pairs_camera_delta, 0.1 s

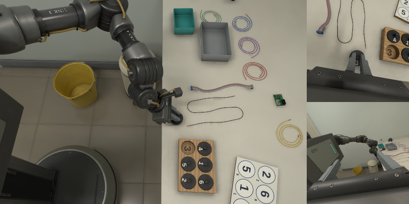R -95 268 358, -16 -87 47, 99 -10 14, 110. L 86 52 866, 58 37 73, -6 91 -42, 13. Camera 844, 0 -42 -91

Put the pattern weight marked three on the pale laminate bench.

R: position x=+0 y=+0 z=+0 | L: position x=-1 y=+0 z=+1 rotation rx=+0.0 ry=-0.1 rz=+0.1 grip=+17
